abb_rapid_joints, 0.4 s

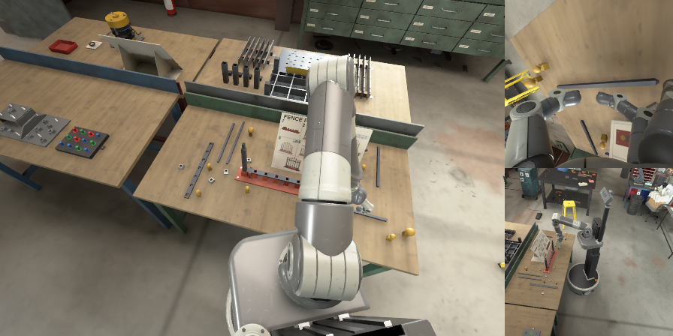R joints 15 66 -27 119 -1 0 -69, 309 -366 98, -20 -36 -91, 68 62 -39, 24, tips 0 -25 158, 30 124 157, 0 22 160, -30 125 157. Torso joints 957. Base. Head -10 58. Camera 8 144 1051, 52 -9 -85, -17 -98 0
MoveAbsJ [14.7,65.5,-26.6,118.6,-1.5,-0.4,-68.6], vmax, fine, tool0;
g_MoveTo 23.9;
Set_thumb [0.0,-25.0,157.7];
Set_index [30.3,124.3,157.1];
Set_middle [0.0,22.3,160.0];
Set_ring [-30.3,124.7,156.8];
Set_torso [956.5];
Set_base [0.0,0.0,0.0];
Set_head [-10.1,58.1];

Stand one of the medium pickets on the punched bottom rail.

MoveAbsJ [19.7,62.5,-21.2,116.3,6.8,9.5,-59.6], vmax, fine, tool0;
g_MoveTo 23.8;
Set_thumb [0.0,-24.6,157.3];
Set_middle [0.0,22.3,159.9];
Set_ring [-30.3,124.3,157.0];
